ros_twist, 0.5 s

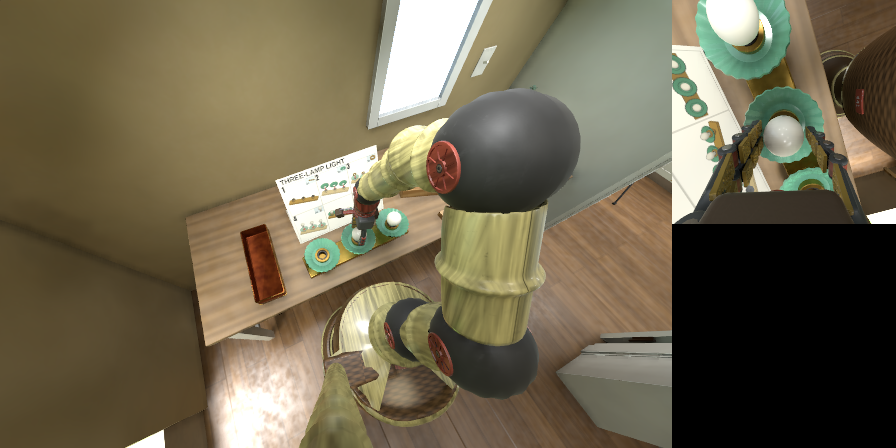R 388 9 126, 1 0 -100, -100 9 -1, 66. Base. Camera 38 178 901, 46 -10 -88, -21 -98 0

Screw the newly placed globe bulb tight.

twist: {linear: {x: 0.001, y: 0.000, z: 0.000}, angular: {x: -0.02, y: 0.01, z: 1.98}}
gripper: {position: 0.066}
cmd_vel: {linear: {x: 0.000, y: 0.000}, angular: {z: 0.000}}
